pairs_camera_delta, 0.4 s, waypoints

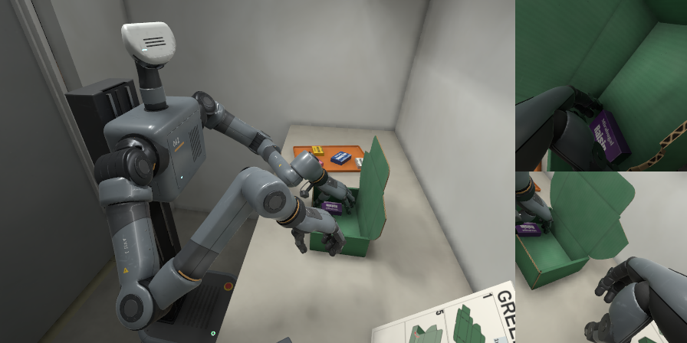R 135 173 620, 11 83 54, 97 -21 13, 40, tips 17 19 124, 26 75 124, 6 75 124, -15 75 121. L 266 126 940, 8 66 75, -98 -9 19, 96, tips 17 12 122, 29 -106 123, 6 -106 125, -18 -106 121. Base. Camera 1483, -3 -85 -53

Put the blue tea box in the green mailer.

R: position x=+0 y=+0 z=+0 grip=+1 thumb thumb_x=+0 thumb_y=+0 thumb_z=+0 index index_x=+0 index_y=+0 index_z=+0 middle middle_x=+0 middle_y=+0 middle_z=+0 | L: position x=-1 y=-81 z=-36 rotation rx=-0.2 ry=-1.2 rz=-0.8 thumb thumb_x=+0 thumb_y=+1 thumb_z=-1 index index_x=+0 index_y=+0 index_z=+0 middle middle_x=+0 middle_y=+0 middle_z=+0 ring ring_x=+0 ring_y=+0 ring_z=+0 | base forward=+0 left=+0 turn_left=+0.0
